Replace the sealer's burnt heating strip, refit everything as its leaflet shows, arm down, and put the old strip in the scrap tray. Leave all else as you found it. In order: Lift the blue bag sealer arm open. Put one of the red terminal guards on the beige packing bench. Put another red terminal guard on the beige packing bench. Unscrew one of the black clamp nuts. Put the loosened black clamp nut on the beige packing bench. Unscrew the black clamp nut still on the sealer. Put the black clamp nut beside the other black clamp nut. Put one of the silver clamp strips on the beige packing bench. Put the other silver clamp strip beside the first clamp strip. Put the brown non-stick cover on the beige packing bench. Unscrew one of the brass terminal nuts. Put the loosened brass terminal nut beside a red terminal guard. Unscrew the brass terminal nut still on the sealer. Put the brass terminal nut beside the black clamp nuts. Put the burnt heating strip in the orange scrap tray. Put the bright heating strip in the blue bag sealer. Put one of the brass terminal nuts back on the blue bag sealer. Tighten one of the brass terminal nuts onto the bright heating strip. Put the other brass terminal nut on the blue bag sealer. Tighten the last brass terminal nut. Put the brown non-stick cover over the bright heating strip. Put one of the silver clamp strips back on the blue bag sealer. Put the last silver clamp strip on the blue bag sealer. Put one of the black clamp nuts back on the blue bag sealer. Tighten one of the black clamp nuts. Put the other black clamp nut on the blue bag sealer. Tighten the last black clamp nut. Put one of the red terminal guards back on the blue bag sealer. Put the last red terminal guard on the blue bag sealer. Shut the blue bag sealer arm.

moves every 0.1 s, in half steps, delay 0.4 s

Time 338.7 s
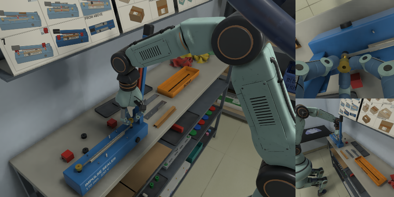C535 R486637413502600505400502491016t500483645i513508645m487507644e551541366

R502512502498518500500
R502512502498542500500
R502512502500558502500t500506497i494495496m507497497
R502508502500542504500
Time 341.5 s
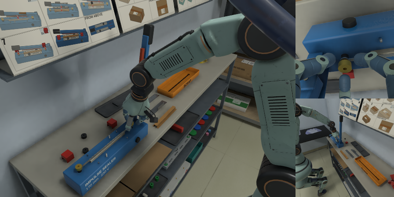C535 R487641413478595521405485472032t500476647i521512646m479512647e561535360

Rt500505500i496498500m504497500
Ri492495500
Rt500505500i495497500m504497500
Rt500505500i496498500m505498500
Rt500505500i497498500m505498500
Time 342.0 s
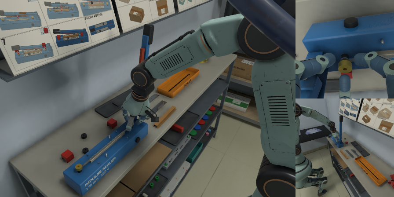C535 R487641413478595520406485470032t500476647i521512646m479512647e562535360

Rt500501499i498499499m502499499
Rt500504497i493496496m508496495
Rt500508495i488493493m513493492
R500500500500506500500t500505498i492495496m509495496
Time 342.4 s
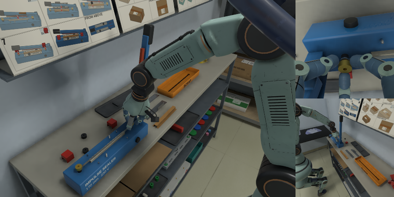C535 R487641413478595520406485470020t500483647i515509646m484509647e562535360

R498500498500540500500t500506497i491495495m510494495
R496500498500576500500t500507497i488494494m512493494
R496500498500590500500t500508497m513492493
R494500499500594500500t500509496i485494492m515490491
R494500499500596500500t500510495i483494491m516489490
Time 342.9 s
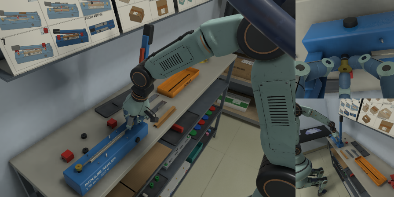C535 R487641413479595521404484476016t500485645i513507645m485509646e561535360

R494500501500596500500t500512493i481493489m517488488
R496500502500596500500t500512494m517488489
R496502504500596500500i481495489m512487491
R498504504500594500500m511490493
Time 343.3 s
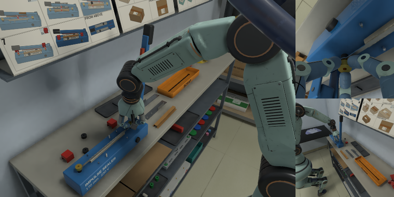C535 R486641413497596529410484541014t500486645i513506645m486509646e556537361

R498504504498594500500
R499504506498596500500
R501504506498596500500
R501504506500596502500
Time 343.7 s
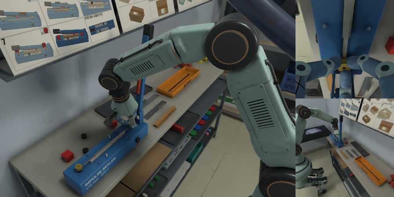C535 R485640413517595525459484590011t500486645i512505645m489507644e547542364

R503504506500594502500t500512493i483493490m511489493
R504504504498594502500
R504504504498590500500
R504504502498556500500
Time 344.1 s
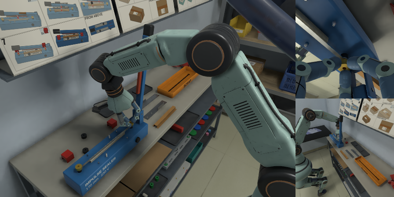C535 R485640413528596507528485595011t500486645i511506645m489507644e539549369

R502504498500520502500
hold
hold
Rt500510495i487495493m508492495
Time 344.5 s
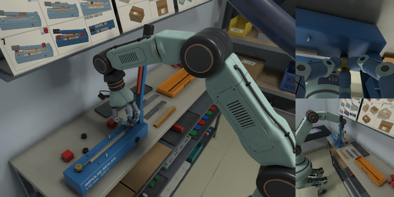C535 R485640414527596488580485558010t500486645i511506644m488507644e537554376

Rt500503499i496498498m503497499
Rt500499500i501500500m499500500
R502504498t500497500i502502500m497502500
Rt500496499i502502499m496502500
Rt500497500
Ri501501500
Rm498501501
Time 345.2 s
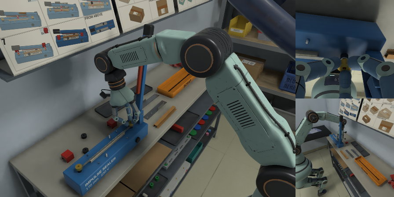C535 R485640414526596487582485555013t500484645i513506645m489507644e537554376

R498500500500494500500t500501500m498501501
R494492497500460500500t500501500
R492486495500424500500m500500501
R495488493500408500500t500499500i502501500
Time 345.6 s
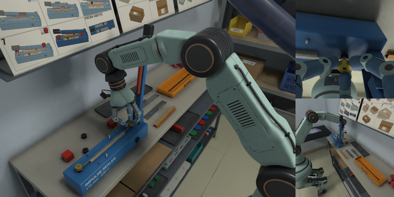C535 R486641414526596487582485555019t500481645i515508645m485509644e537554376

R499496492500406500500t500497501i503502501m499500501
R501500492500406500500i504503501m498501501
R503500492500406500500t500497501m497501501
R505498492500406500500i502502501
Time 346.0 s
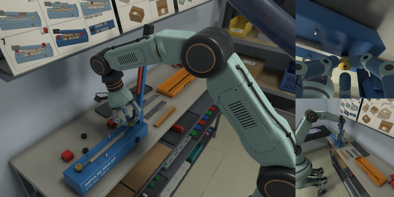C535 R485639414529596498556485582020t500482645i515508645m484510645e537553374

R507498495500406502500m498501501
R507500495500406502500
R509500495500406500500
R508500497500406500500
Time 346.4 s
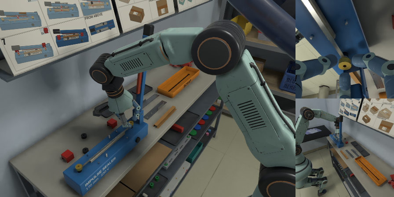C535 R485639413524596518489485598026t500479646i519510646m482510646e541547367

R508500499500406500500
R508500501500406500500
R508502503500406500500
R505508507498404500500
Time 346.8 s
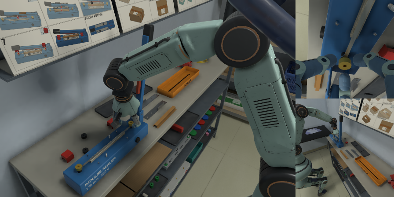C535 R486639412506596529427484567028t500478646i519511646m481511647e550540362

R503512510500412500500
R501510508500444500500
R500504502
hold
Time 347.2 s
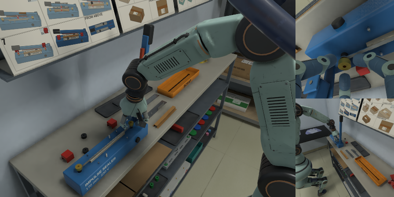C535 R487639412485595526401484503028t500478646i519511646m481511647e560535359

hold
Rt500504500i496498500m504497500
hold
Rt500504500i496498500m504497500
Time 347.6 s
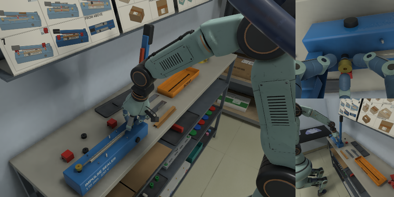C535 R487641413478595520406485470028t500478646i519511646m481511647e561535360

Rt500504500i496497500m502499500
Rt500501500i498499499m503499499
Rt500505498i493496496m509495495
Rt500509495i487493492m515491491
hold
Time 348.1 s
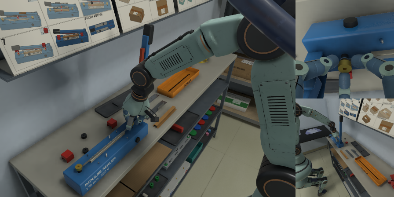C535 R487641413478595520406485470021t500482646i516510646m483509647e561535360

R502500500500506500500t500509495i487492492m516491491
R498500498500538500500t500510495i486491492
R496500496500574500500t500511494i484490490m518489489
R494498495500592500500t500512494m518488489
R494498495500598500500
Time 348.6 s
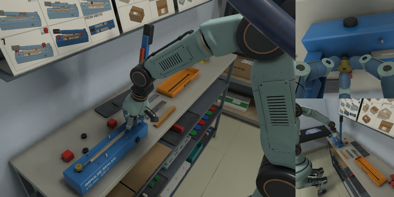C535 R487641413478595520406485470015t500485645i513508645m486508646e561535360

R494500497500596500500
R494500497500596498500
R494498499500596498500
R494502499500598500500t500513493m513485490
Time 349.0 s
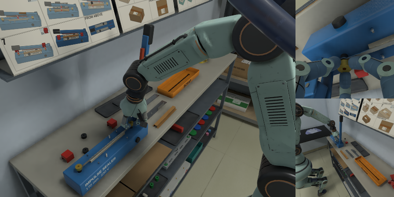C535 R486641413489596527402484515015t500485645i513507645m486509646e558536360

R496504502500596500500m510486492
R496504502500596500500
R496504502500596500500
R498504502498596502500i486490491m509486493
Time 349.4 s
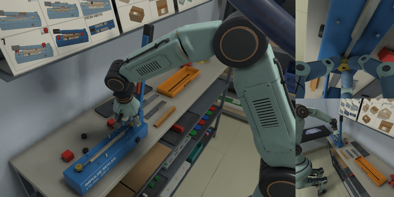C535 R486640413510596528436485575012t500485645i512507645m491509644e549541363

R498504502498594502500
R498504502500596500500
R500504502500598500500i486489490m509484493
R500504502498588502500
